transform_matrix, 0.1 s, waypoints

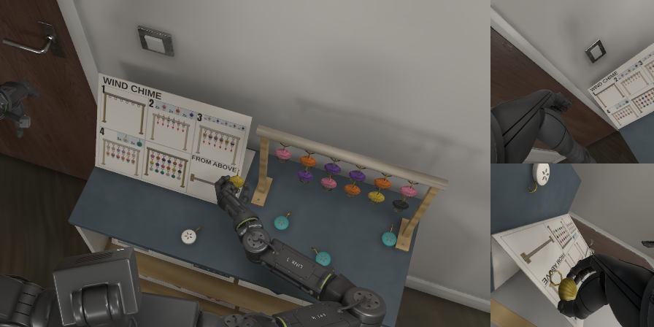R 523 -135 924, 96 -9 -25, 10 99 3, 34, tips 13 16 104, 20 63 105, 4 63 105, -8 36 47, -19 35 42. L 478 309 1237, 0 0 -100, -100 0 0, 81, tips 13 10 103, 18 -89 104, 3 -90 105, -11 -90 102, -24 -88 86. Base. Camera -169 -264 2455, 44 7 -90, 15 -99 0
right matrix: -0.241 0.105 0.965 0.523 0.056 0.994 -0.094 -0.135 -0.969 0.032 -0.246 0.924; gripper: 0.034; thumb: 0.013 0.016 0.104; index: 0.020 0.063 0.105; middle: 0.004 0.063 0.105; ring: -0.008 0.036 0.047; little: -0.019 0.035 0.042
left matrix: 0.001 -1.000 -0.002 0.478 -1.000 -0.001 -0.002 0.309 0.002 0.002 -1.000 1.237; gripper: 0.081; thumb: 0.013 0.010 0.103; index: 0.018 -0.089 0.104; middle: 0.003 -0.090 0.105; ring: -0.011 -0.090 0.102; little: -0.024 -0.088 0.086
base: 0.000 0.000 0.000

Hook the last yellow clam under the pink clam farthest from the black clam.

right matrix: -0.033 0.091 0.995 0.527 0.014 0.996 -0.091 -0.204 -0.999 0.011 -0.034 0.941; gripper: 0.020; thumb: 0.013 0.031 0.101; index: 0.019 0.055 0.104; middle: 0.005 0.055 0.103; ring: -0.008 0.036 0.046; little: -0.018 0.034 0.043
left matrix: 0.001 -1.000 -0.001 0.477 -1.000 -0.001 0.000 0.309 0.000 0.001 -1.000 1.237
